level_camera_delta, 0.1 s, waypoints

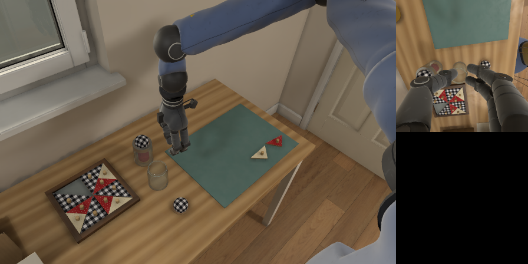R -41 732 636, 0 100 0, 53 0 -85, 18, tips 0 -21 177, 15 20 178, -15 19 178. Camera 1691, 4 72 69, 100 -6 0

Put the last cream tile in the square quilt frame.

R574522523500479499500t500500500i500501500m500500500
